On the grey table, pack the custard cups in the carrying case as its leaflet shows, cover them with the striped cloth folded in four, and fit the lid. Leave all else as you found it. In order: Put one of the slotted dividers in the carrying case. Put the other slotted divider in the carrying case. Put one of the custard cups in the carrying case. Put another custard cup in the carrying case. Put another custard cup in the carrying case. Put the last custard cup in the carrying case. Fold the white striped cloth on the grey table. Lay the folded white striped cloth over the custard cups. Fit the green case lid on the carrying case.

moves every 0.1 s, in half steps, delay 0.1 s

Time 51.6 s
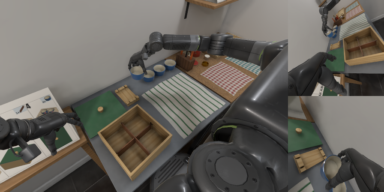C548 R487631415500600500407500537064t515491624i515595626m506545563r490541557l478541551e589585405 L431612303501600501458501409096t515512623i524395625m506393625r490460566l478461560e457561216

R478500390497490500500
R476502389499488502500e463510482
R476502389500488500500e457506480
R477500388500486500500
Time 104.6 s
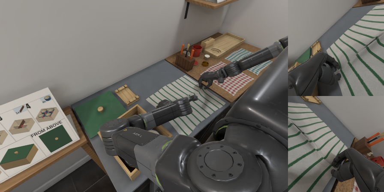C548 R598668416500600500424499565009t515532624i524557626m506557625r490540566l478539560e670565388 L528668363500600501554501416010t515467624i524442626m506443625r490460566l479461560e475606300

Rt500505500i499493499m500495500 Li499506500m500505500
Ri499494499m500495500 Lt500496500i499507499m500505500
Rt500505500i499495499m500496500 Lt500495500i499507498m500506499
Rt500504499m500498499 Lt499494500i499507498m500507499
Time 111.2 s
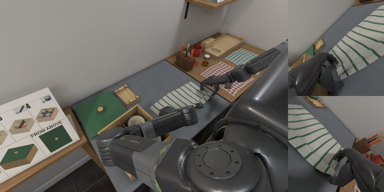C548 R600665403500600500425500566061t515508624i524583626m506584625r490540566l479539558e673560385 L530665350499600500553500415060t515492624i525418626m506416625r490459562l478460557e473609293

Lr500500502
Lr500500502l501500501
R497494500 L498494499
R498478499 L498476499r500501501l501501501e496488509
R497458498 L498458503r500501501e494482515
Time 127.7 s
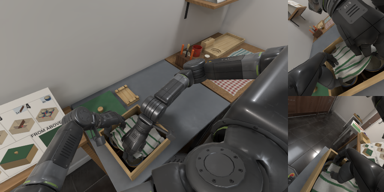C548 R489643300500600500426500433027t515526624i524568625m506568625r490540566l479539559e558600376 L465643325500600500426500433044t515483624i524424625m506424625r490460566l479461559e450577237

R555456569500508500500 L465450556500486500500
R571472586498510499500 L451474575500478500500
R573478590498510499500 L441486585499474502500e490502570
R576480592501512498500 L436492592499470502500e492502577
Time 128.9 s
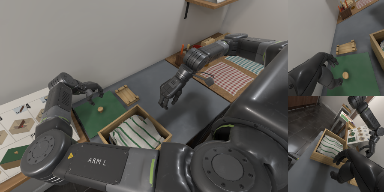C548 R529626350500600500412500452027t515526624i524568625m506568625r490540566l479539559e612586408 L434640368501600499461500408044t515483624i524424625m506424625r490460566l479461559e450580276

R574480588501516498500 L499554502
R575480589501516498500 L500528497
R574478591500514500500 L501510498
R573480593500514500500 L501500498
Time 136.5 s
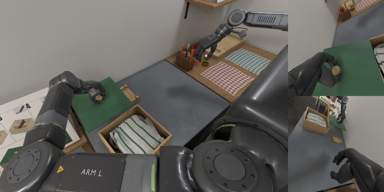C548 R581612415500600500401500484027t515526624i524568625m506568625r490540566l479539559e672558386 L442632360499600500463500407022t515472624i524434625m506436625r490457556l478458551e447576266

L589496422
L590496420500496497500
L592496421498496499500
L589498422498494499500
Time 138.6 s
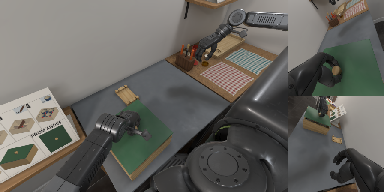C548 R581612415500600500401500484027t515526624i524568625m506568625r490540566l479539559e672558386 L486637322500600500469500405022t515472624i524435625m506436625r490457556l478458551e452572228

Lt502486497
hold
L500500500496498499500
L500502500493498500500
L500502500492498501500
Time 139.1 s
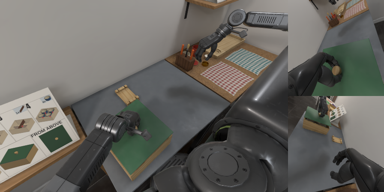C548 R581612415500600500401500484027t515526624i524568625m506568625r490540566l479539559e672558386 L486638322500600499470499405022t516472624i524434625m506436625r490457556l478458551e452572228

L498502499492498501500
L498504499493498502500
L500508500494500501500
L500512500e497500508
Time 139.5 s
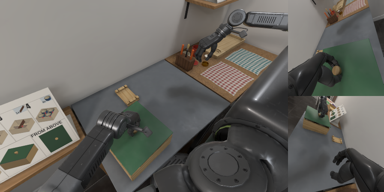C548 R581612415500600500401500484027t515526624i524568625m506568625r490540566l479539559e672558386 L486639322499600493471493404022t516472624i524434625m506436625r490457556l478458551e451573231

L498514499e498498506
L498514499
L500512500
hold
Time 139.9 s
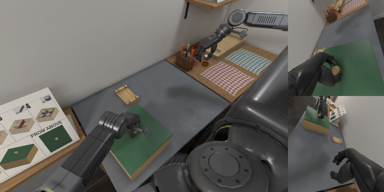C548 R581612415500600500401500484027t515526624i524568625m506568625r490540566l479539559e672558386 L486642322499600492471492405022t516472624i524434625m506436625r490457556l478458551e450574232

hold
Lt502486496m500505499
hold
L500504500t501489497i499505499m500504499
Lt500496499i500502499m500501499
Lt500501500i500499500m500499500
Li500498500m500498500
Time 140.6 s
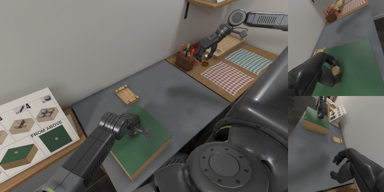C548 R581612415500600500401500484027t515526624i524568625m506568625r490540566l479539559e672558386 L486643322499600492471493405022t515474624i524435624m506437624r490457556l478458551e451574232

L500502497t500501500i500497501m500497501
Lt500502500i500496501m500496501
Lt500505500i500492501m500492501r500500501l500500501
Lt500510500i500484501m500484501r500502504l500501503
Li500482501m500482501r500501503l501503504
Li500482501m500484501r500502506l501502505
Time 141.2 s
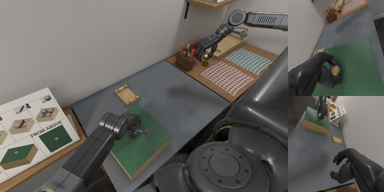C548 R581612415500600500401500484027t515526624i524568625m506568625r490540566l479539559e672558386 L486642322499600492471493405038t515481624i523428625m506428624r490458558l478459552e451574232

Lt500502500i500486500m500488500r500501505l500501503
Li500489500m501492500r500500504l500500502
L497504500i501492500r500500502l500500502
L497490500m501498501r500500502
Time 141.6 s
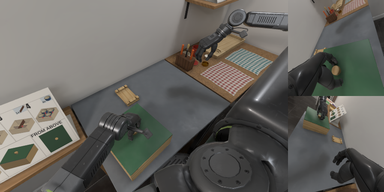C548 R581612415500600500401500484027t515526624i524568625m506568625r490540566l479539559e672558386 L486642322500600493471493405054t515485624i523416625m506416624r490459564l478461556e451574232

L497468500i501497500m500500501l500500502
L488442499i500505500m500505501r500500502
L476426492500500500500i500509500m499507500l500500502
L449430484503502500500i500509500
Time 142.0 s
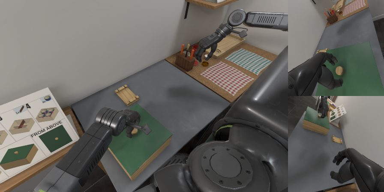C548 R581612415500600500401500484027t515526624i524568625m506568625r490540566l479539559e672558386 L484634321499600492471492405054t515485624i524414625m507417625r490459566l478461559e451572231

L422442477503506500500m500504500
L403454472504508498500
L397458470506510499500
L396462469506510499500
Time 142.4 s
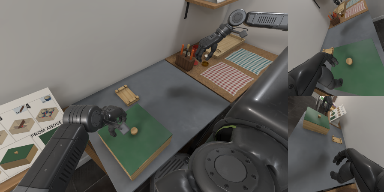C548 R581612415500600500401500484027t515526624i524568625m506568625r490540566l479539559e672558386 L469623317500600495467495406048t515485624i524421625m506422625r490459566l478461560e453565222

L394462470506510499500
L399464471506510499500
L408466473503508500500
L428474479503506500500
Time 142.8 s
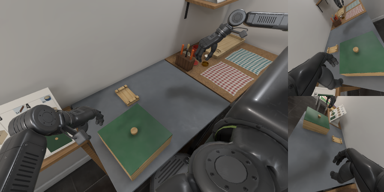C548 R581612415500600500401500484027t515526624i524568625m506568625r490540566l479539559e672558386 L448616311500600499461499408048t515485624i524421625m507422625r490459566l478461560e456562217

L448480486
L472490494500502500500
hold
hold
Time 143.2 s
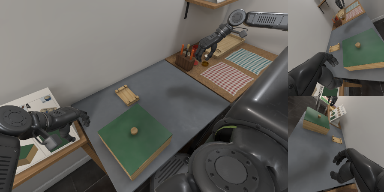C548 R581612415500600500401500484027t515526624i524568625m506568625r490540566l479539559e672558386 L439612308501600500458500409048t515485624i524421625m507422625r490459566l478461560e456562217

hold
hold
hold
hold
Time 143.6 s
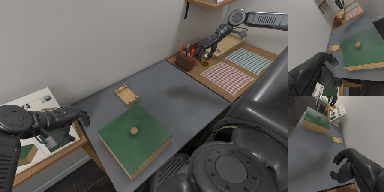C548 R581612415500600500401500484027t515526624i524568625m506568625r490540566l479539559e672558386 L439612308500600500458500409048t515485624i524421625m507422625r490459566l478461560e456562217

hold
hold
hold
hold
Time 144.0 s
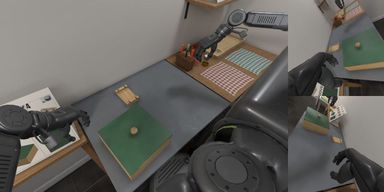C548 R581612415500600500401500484027t515526624i524568625m506568625r490540566l479539559e672558386 L439612308500600500458500409048t515485624i524421625m507422625r490459566l478461560e456562217

done
